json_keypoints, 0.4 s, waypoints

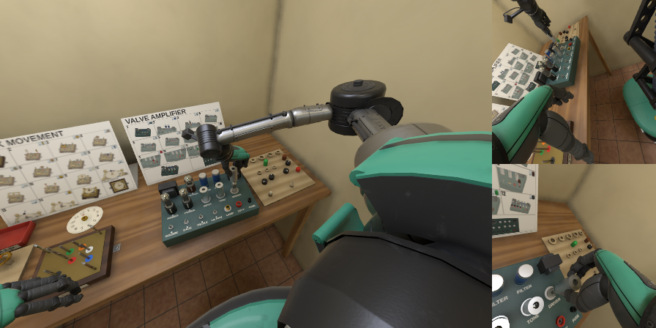R 433 -267 171, 1 0 -100, 34 -94 1, 20, tips 15 30 124, 24 65 125, 5 64 125, -10 42 56, -22 41 51. L 316 243 163, 0 0 -100, -26 97 0, 96, tips 15 12 123, 21 -106 124, 4 -106 125, -13 -107 122, -28 -104 102. Base. Head -37 42. Camera 74 -50 589, 58 -45 -68, -60 -80 1
{"right": {"points": [431.4, -267.3, 290.6, 426.0, -248.6, 170.5, 439.4, -286.2, 170.7], "thumb": [14.7, 29.5, 123.7], "index": [23.9, 64.5, 125.1], "middle": [5.4, 64.4, 124.9], "ring": [-10.5, 42.5, 56.0], "little": [-21.8, 41.4, 51.2]}, "left": {"points": [315.8, 242.7, 282.8, 300.8, 298.6, 162.7, 330.7, 186.5, 162.8], "thumb": [15.1, 12.0, 123.1], "index": [21.1, -105.7, 124.2], "middle": [4.0, -106.2, 125.3], "ring": [-12.5, -106.9, 121.5], "little": [-28.1, -104.4, 102.2]}, "base": [0.0, 0.0, 0.000], "head": [-0.645, 0.733]}

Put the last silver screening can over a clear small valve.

{"right": {"points": [427.6, -264.5, 278.5, 425.7, -254.8, 158.2, 434.2, -278.5, 158.8], "thumb": [17.1, 56.4, 113.7], "index": [21.4, 49.6, 120.1], "middle": [5.5, 50.7, 119.0], "ring": [-10.7, 42.8, 55.6], "little": [-21.3, 41.4, 51.2]}, "left": {"points": [315.9, 242.9, 282.7, 300.9, 298.7, 162.6, 330.8, 186.6, 162.8]}}
